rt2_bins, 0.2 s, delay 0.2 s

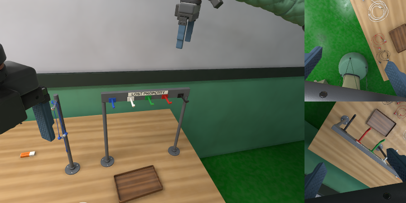R 760 -411 615, 0 1 -100, 2 100 1, 105. L 851 162 558, 0 0 -100, 0 -100 0, 110. Camera 628 247 774, 27 -80 -54, -92 -38 9

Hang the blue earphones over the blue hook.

0 140 139 121 137 132 105 32 128 127 128 128 128 128 0
